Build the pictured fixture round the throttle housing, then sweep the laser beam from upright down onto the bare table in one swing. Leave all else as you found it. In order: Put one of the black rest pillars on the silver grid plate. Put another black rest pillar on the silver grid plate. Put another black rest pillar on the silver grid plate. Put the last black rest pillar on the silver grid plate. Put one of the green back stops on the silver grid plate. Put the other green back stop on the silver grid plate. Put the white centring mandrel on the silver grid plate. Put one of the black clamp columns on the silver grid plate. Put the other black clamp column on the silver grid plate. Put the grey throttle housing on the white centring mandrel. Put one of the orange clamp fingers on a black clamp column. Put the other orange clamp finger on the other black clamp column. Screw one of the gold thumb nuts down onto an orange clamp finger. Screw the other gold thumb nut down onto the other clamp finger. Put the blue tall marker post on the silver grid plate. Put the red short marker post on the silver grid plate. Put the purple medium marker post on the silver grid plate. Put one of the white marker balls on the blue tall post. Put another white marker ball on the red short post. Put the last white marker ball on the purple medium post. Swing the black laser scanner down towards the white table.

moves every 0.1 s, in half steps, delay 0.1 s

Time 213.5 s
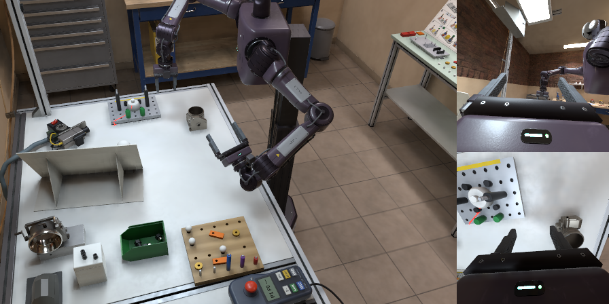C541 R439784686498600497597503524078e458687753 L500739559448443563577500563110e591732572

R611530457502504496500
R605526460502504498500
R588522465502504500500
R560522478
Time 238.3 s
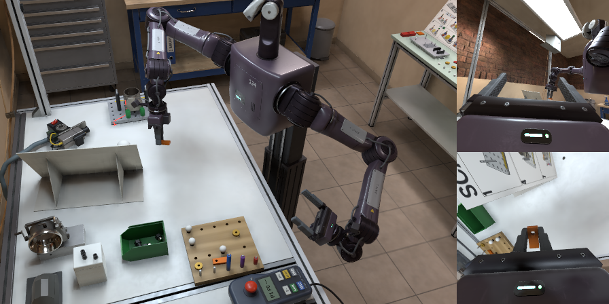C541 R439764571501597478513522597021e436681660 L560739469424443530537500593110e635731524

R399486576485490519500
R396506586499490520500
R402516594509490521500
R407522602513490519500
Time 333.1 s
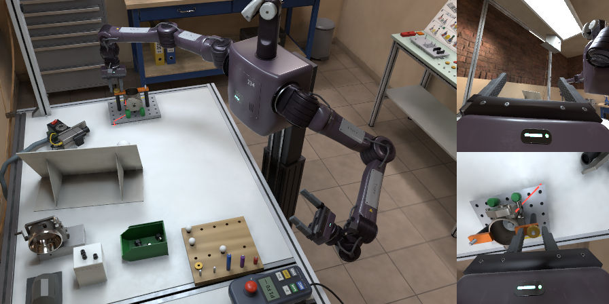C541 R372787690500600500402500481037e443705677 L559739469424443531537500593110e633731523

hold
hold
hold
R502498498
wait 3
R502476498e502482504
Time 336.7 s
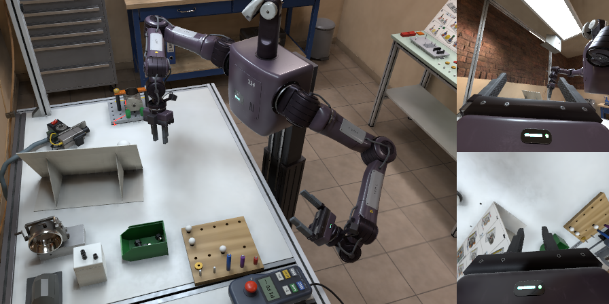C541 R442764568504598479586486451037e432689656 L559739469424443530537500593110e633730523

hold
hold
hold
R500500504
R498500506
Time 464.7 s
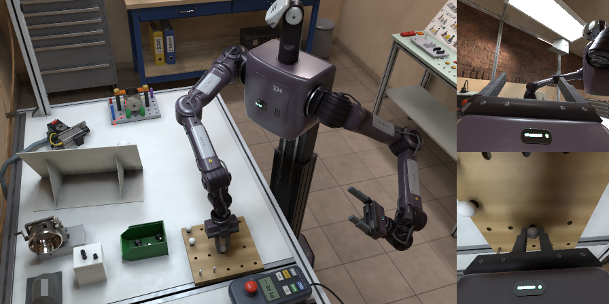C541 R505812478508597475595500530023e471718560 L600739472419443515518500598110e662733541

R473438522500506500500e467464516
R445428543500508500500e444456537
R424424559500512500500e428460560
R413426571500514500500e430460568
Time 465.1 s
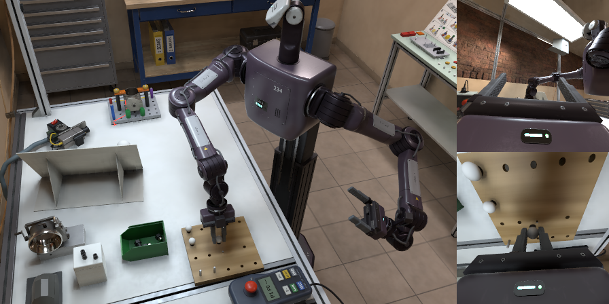C541 R499800482507596474596500527023e463712564 L600739472419443515518500598110e662732541

R411426575500514500500
R413426577502516500500
R413426579502516500500
R413428579500514500500
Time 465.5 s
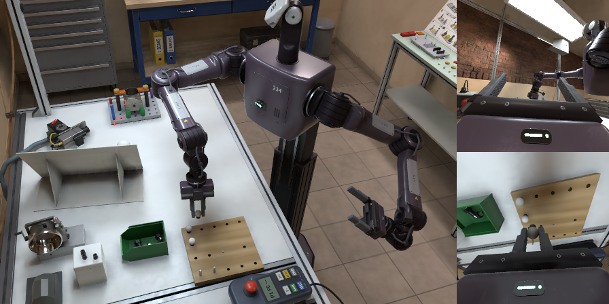C541 R478782500503596474599501514023e445702587 L600739472419443515518500598110e662733540

R415428581500514500500e466460592
R415426583500514500500e474454597
R419426583496514498500e482466603
R421426581490516497500e489478612
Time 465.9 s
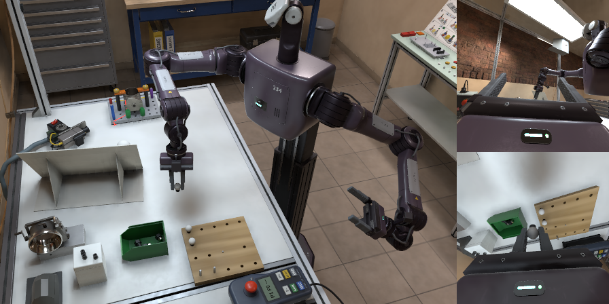C541 R459766516500596472600501504023e438694610 L600739472419443515518500598110e662733540

R421426581482516499500
R423426581474514500500
R423428585468514502500
R422434587466514504500
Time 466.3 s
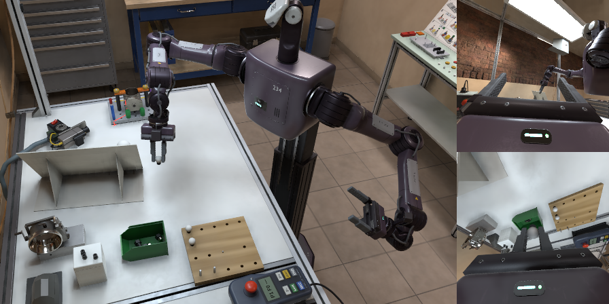C541 R444752531497592460600500493023e439693632 L600739472419443515518500598110e662732540

R420450593472516506500
R418468601480516507500
R417490605492516505500
R419508609500518506500
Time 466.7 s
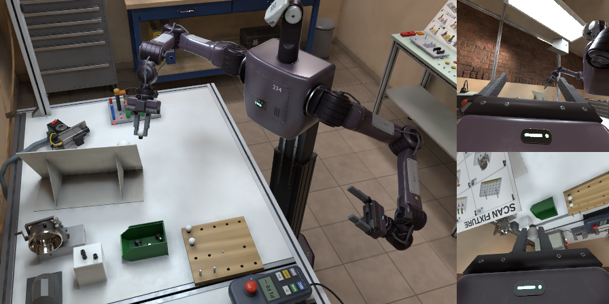C541 R423741555487580442598501480023e453700667 L600739473419443515518500598110e662732540

R423524611508518504500
R429536614514518501500e530512534
R433542614518518499500e521510523
R435548616518516497500e519506515
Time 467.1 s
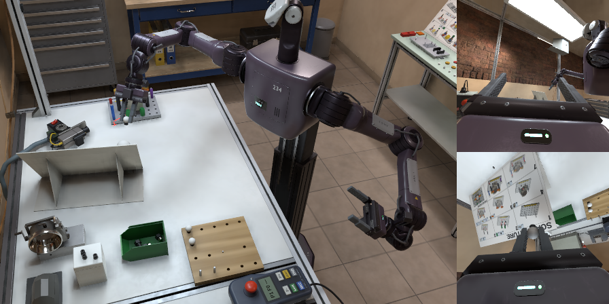C541 R407747579478584450595505468023e461702675 L600739472419443515518500598110e662733540

R439548616518516497500e515502511
R442548619516518495500e511504511
R446548619514518493500
R448548619514516493500
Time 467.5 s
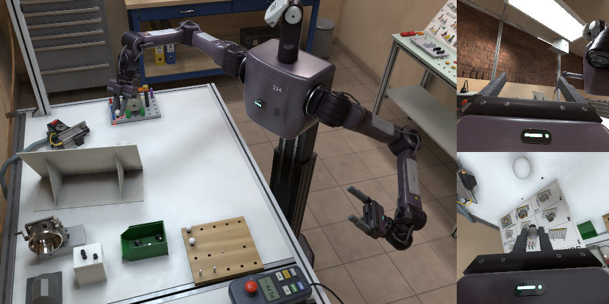C541 R394756601476589462591507459023e464703677 L600739472419443515518500598110e662733540

R450546619512516493500
R452546619511516491500
R456546620508516493500
R460546620506518494500
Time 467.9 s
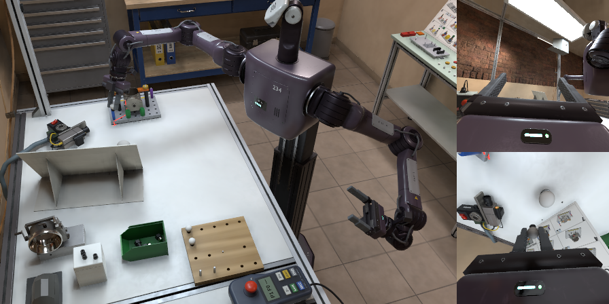C541 R381768631479594474585504447023e463702677 L600739473419443515518500598110e662733540

R462544622504518496500
R462544620504516496500
R467542612504514496500
R470538596502514498500
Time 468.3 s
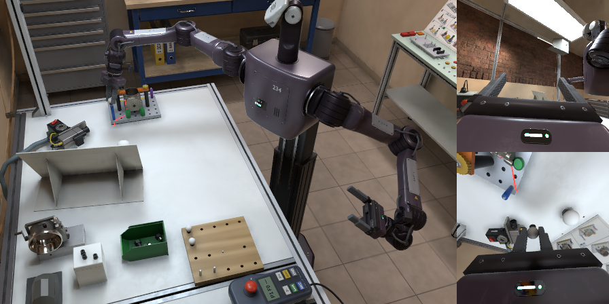C541 R373779657480596479578502437023e458702672 L600739473419443515518500598110e662733540

R480530567502510498500
R488522539502506498500
R495520516500504498500
R502520504498502498500
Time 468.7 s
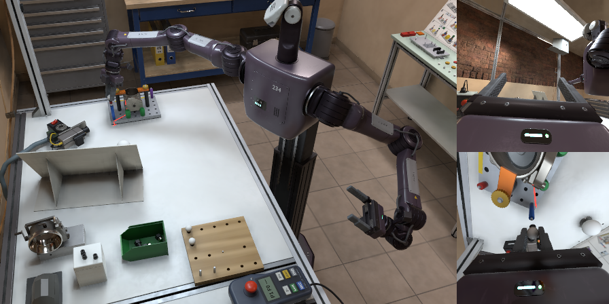C541 R368785670481596481574502432023e453703666 L600739473419443515518500598110e662733540

R504512500500500498500
hold
hold
hold
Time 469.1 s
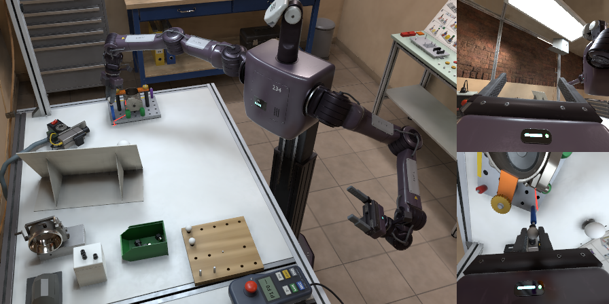C541 R368788671482597481573501432023e451705663 L600739473419443515518500598110e662733540

hold
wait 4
R506496498
hold
hold
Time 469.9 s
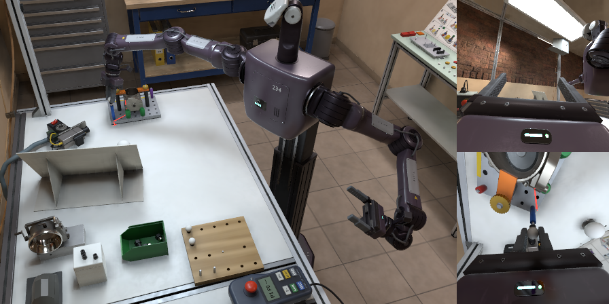C541 R368788670482597481573501432023e451705664 L600739473419443515518500598110e662733540

hold
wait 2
R504500500
R504502500
R504506500
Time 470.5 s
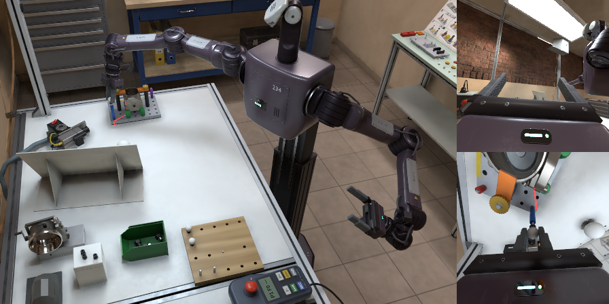C541 R369788670482597481573501432023e452705664 L600739473419443515518500598110e662733540

R504508500
R504508500
R502508500
R502508500
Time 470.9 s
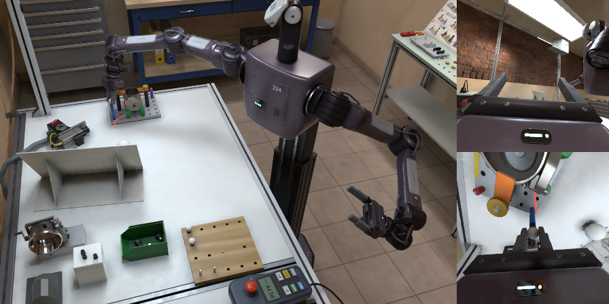C541 R369790670482597481573501432023e452705664 L600739473419443515518500598110e662733540

R502508498
R502508500
R502510500
R502516500
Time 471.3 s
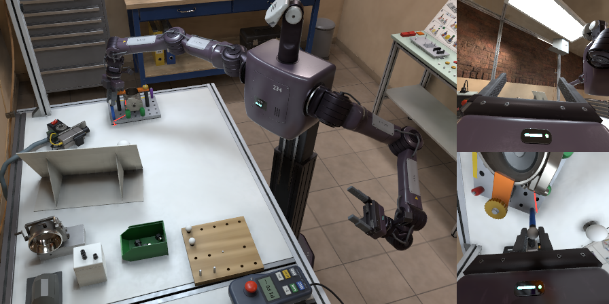C541 R369791670481596481573501432023e452705664 L600739472419443515518500598110e662733540

R502518502
hold
hold
R500512500
R500508500500500498512
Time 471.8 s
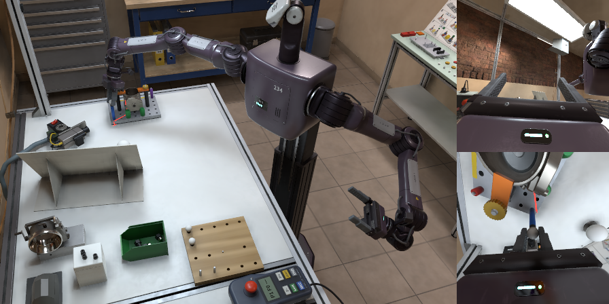C541 R369792670481596481573501432023e452705664 L601739472419443515518500598110e662733540

hold
hold
hold
hold
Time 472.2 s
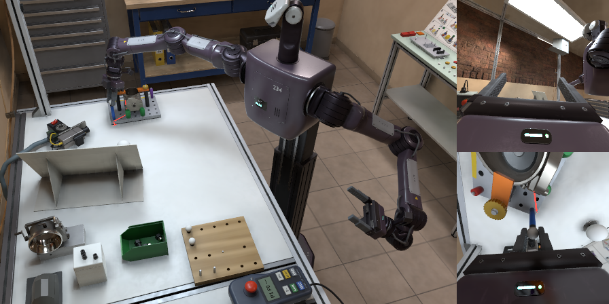C541 R369792670481596481573501432024e452705665 L600739472419443515518500598110e662733540

hold
hold
hold
hold
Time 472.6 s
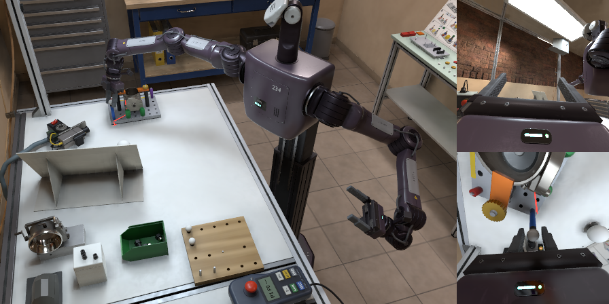C541 R369793670482596481573501432035e452706664 L600739473419443515518500598110e662733540

hold
R502478500
R504458496500498500500
R511446477500496500500
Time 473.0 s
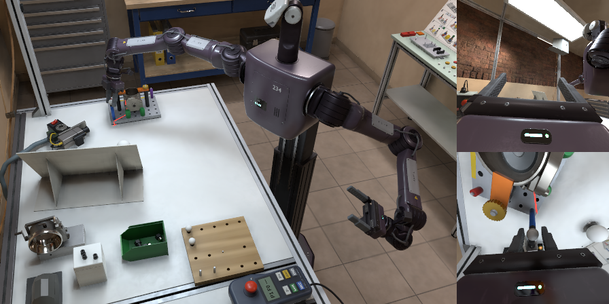C541 R369790670482596481573501432035e452704665 L600739473419443515518500598110e662733540

R519442447502492500500
R527444416502486502500
R535448390502482504500
R540452380502482506500
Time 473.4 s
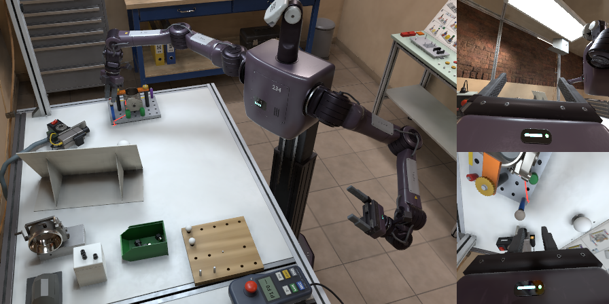C541 R373778656482596481578502438035e459701673 L600739473419443515518500598110e662733540

R540452378500482508500
R542452378496482508500
R546454379493480510500
R549454383491480511500e506506506
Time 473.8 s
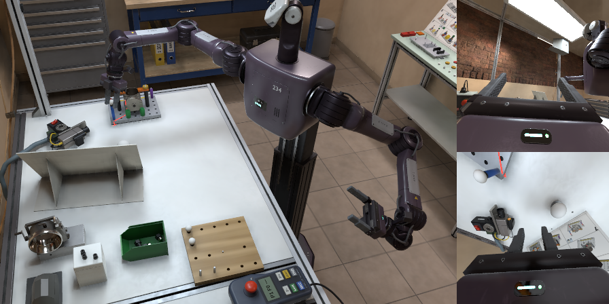C541 R380769632479595478585507448035e462701676 L600739473419443515518500598110e662733540

R551452383489482509500
R552452381487482509500
R556454381485480509504
R557452383484480507500
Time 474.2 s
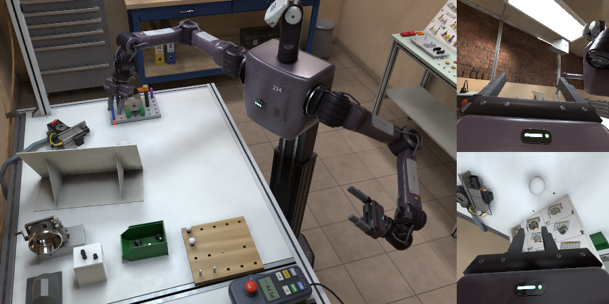C541 R391759607475592469591511459035e463701677 L600739473419443515518500598110e662733540

R559452385484480505500
R563452386484480503500
R567456386482480503500
R571464386486480499500
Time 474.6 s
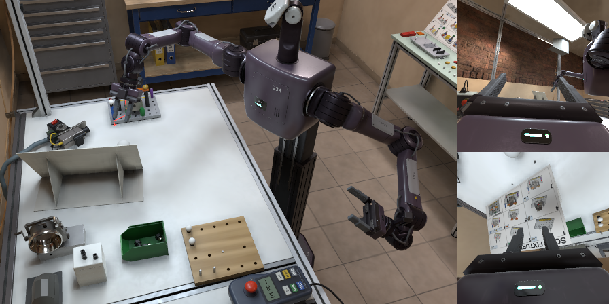C541 R404749581477586455595511472039e459701673 L600739472419443515518500598110e662733540

R577476389492478496500
R579490391496478494500e454492437
R581504393502478494500e449490425
R580522399512480495500e444486402
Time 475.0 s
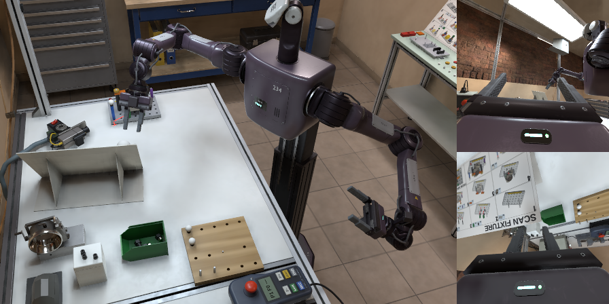C541 R423744553488583446599507489039e447699658 L600739472419443515518500598110e662733540

R578544409520482493500
R575564419528482494500e456488363
R575580427536482496500e469472350
R570586432536484500500e488456347
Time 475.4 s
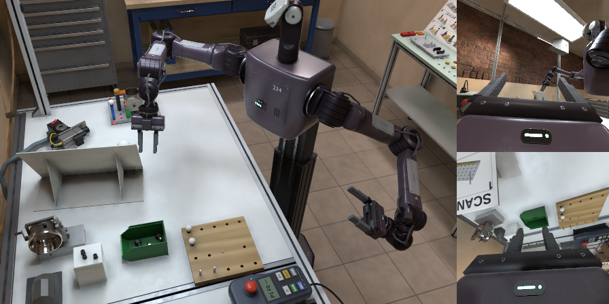C541 R440755533499592461600503504039e438695628 L600739472419443515518500598110e662733540

R568586436532486500500e508456346
R568586438528486502500e521478351
R568586438524484503500e533506356
R570588438520484503500e545526363
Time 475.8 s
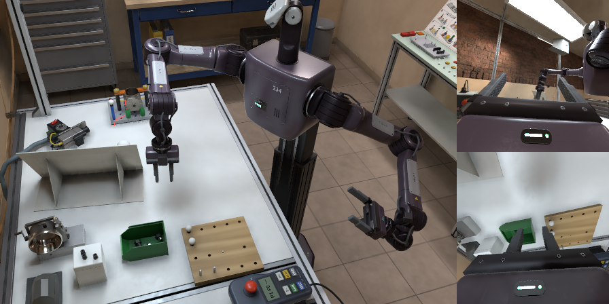C541 R453772520501598483599501514039e440690604 L600739472419443515518500598110e662733540

R570586438516484503500
R566578442512484501500
R555566451510488501500
R536550468506492502500
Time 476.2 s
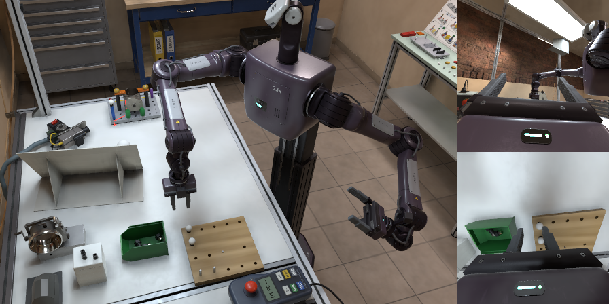C541 R469793504501600498596500527039e455699572 L600739472419443515518500598110e662733541

R521534485502496502500
R508526497500498500500
R502522502
R500512502
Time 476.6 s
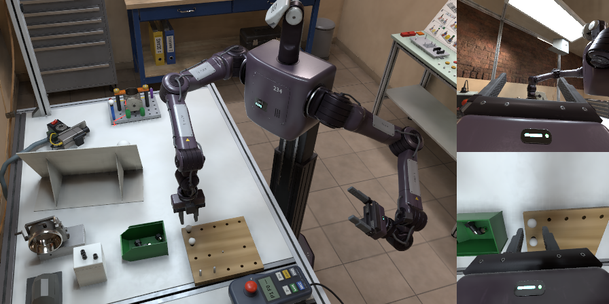C541 R473801501500600500595500530039e459703567 L600739472419443515518500598110e662733541

hold
hold
hold
R500498504
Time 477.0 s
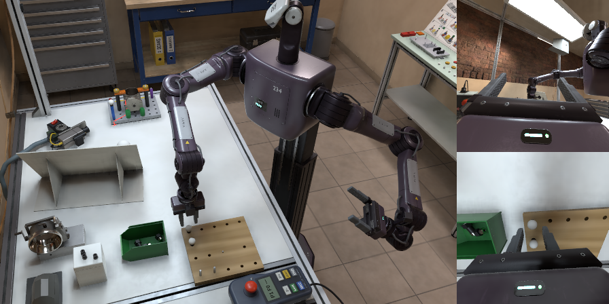C541 R473802500500600500595500530039e459704567 L600739472419443515518500598110e662733541

hold
hold
hold
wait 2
R500498506
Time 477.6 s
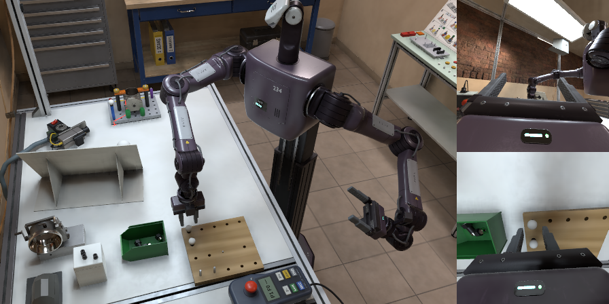C541 R473802501500600500595500530039e459704567 L600739472419443515518500598110e662733541

R498500506
hold
hold
hold
R500518504
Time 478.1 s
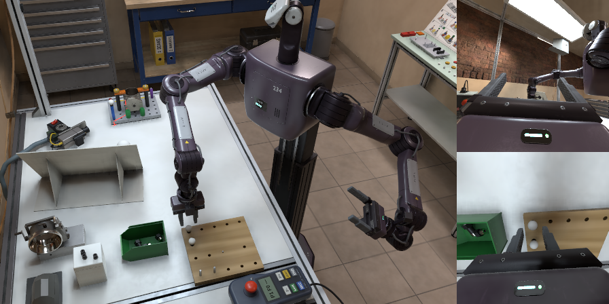C541 R473802501500600500595500530039e459704568 L600739472419443515518500598110e662733541

R500538504
R500546504
R498540504
R498522502
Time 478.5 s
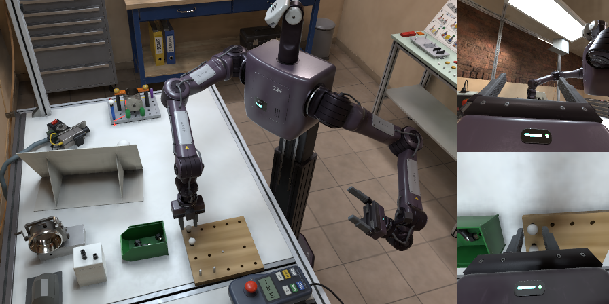C541 R473810501500600500595500530039e460709567 L600739472419443515518500598110e662733541

R500506502
hold
R502498504500500502473
hold
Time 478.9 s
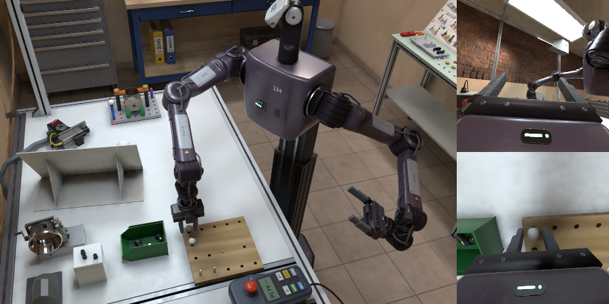C541 R473812501500600500595500530039e461710566 L600739472419443515518500598110e662733541

hold
hold
hold
hold
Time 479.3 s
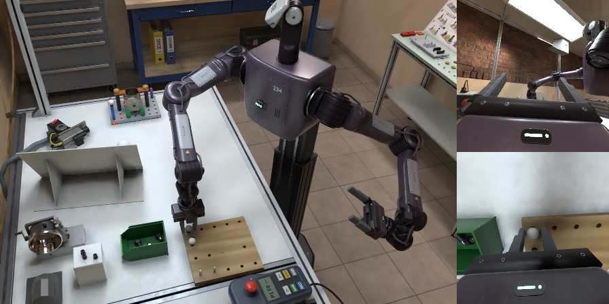C541 R473812501499600500595501530024e461710566 L600739472419443515518500598110e662733541

hold
hold
R500478504e500482496
R498456508
R488438531498500498500
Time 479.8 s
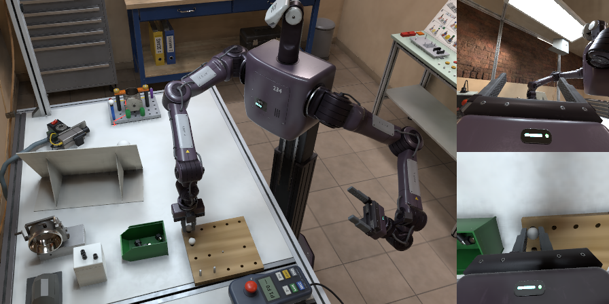C541 R473809501499600500595501530023e459706567 L600739472419443515518500598110e662733541

R476430561
R465424584496498498500
R460422598494498498500
R459422604492498498500e446452619
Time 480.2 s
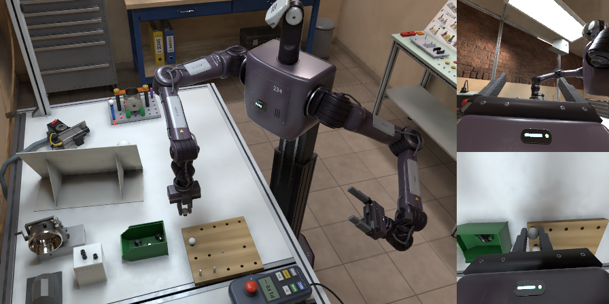C541 R468796512500600498595501531023e449699579 L600739472419443515518500598110e662733541

R460424602490498497500
R460424600484498497500
R460426600480498497500
R457432604478498497500
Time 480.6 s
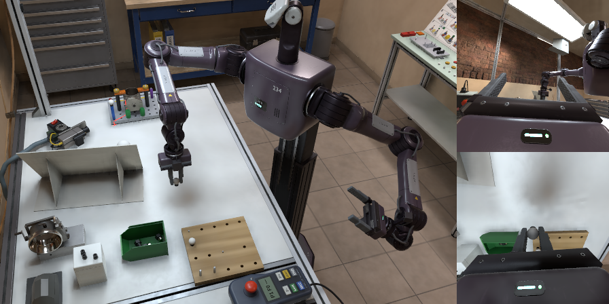C541 R458777536502599487595503532023e438690619 L600739472419443515518500598110e662733540

R455440605476498499500
R453452605478500501500
R456468601484500503500
R467482578490500503500
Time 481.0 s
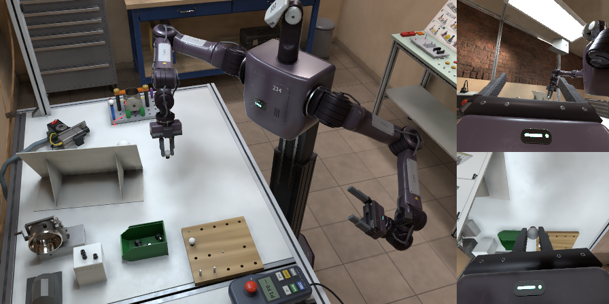C541 R448765559502595470594508532023e447696656 L600739473419443515518500598110e662733540

R479492551494500504500
R490498525
R498500508
R500498502500500500500
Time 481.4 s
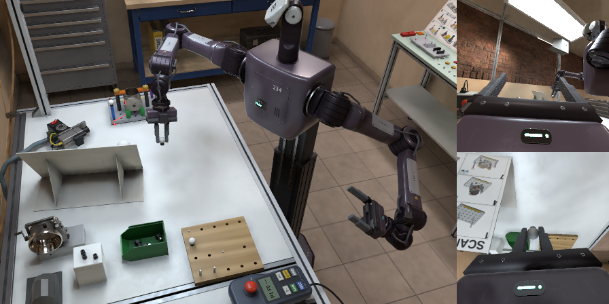C541 R444764568501594466594511532023e452699664 L600739472419443515518500598110e662733540

hold
B500499500
R502500502 B499492497
B498479492
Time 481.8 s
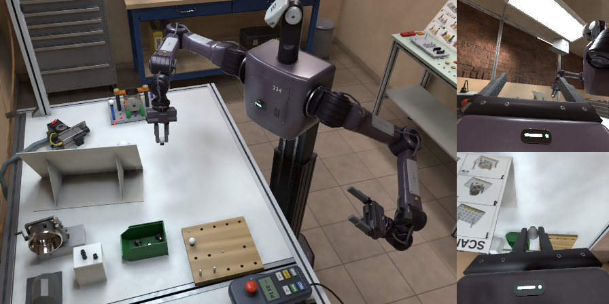C541 R443763568500594466594511532023e451700666 L600739472419443515518500598110e661733541

B497465487
R491502513 B496454484
B495448481
B495448481
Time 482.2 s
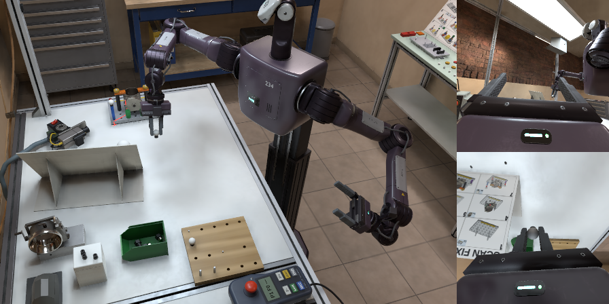C541 R432764586499594466595511528023e443700686 L584739484420443519523500597110e647733551

B495452482
B496461486
B497473490
B499488495
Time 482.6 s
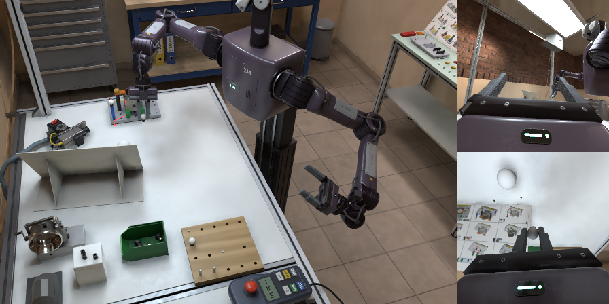C541 R419764607498594466597511523023e436700701 L566738498421444522527500596110e635733559

hold
hold
hold
hold
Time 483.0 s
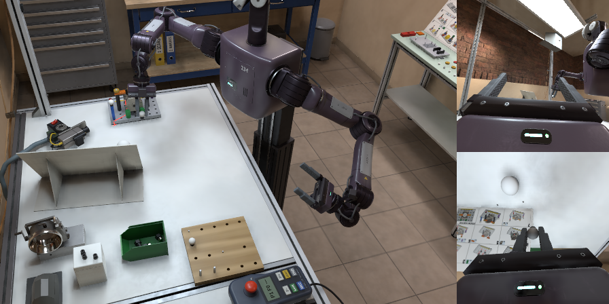C541 R418763609497594466597511523023e435699704 L564739499421443523528500596110e633733560

hold
hold
hold
hold
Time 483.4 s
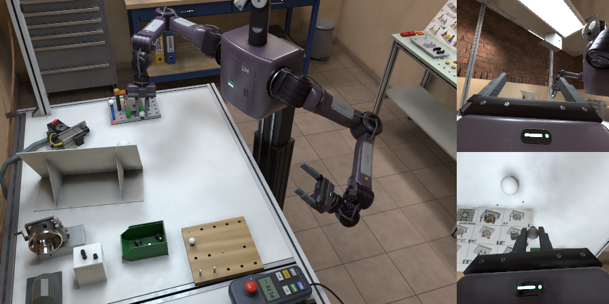C541 R418764610497594466597511522023e435700705 L564739500421443523528500596110e633733561

hold
R481502509502500502500
R457506521504500506500
R428510534505500508500
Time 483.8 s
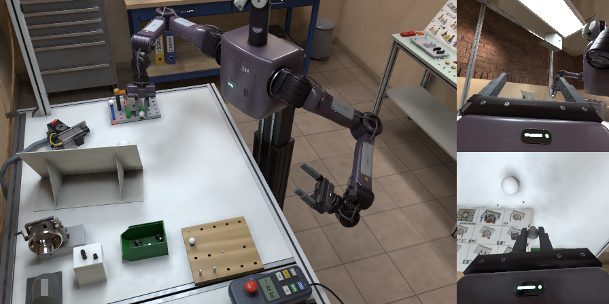C541 R415764610496594467597512523023e435700705 L564739499421443523528500596110e633733561

R403514544509500513500
R390516553511502513500
R390516563511502513500
R397516578513500513500
